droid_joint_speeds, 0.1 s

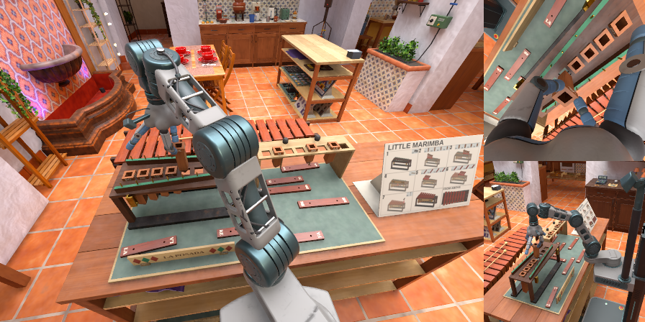R joints -24 -11 21 56 0 102 35, 541 297 324, 0 0 -100, 100 0 0, 33, tips 0 -12 158, 126 0 136, 0 40 158, -126 0 136. Torso joints 585. Base. Head -8 43. Camera 22 152 723, 73 -10 -68, -14 -99 0

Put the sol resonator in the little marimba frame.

[0.06, -0.09, -0.17, 0.61, 0.00, -0.44, 0.03, 0.89, 0.000, 0.000, 0.000, 0.000, 0.000, 0.000, 0.000, 0.000, 0.000, 0.000, 0.000, 0.000, 0.000, 0.000, 0.000, 0.00, 0.00, 0.00]
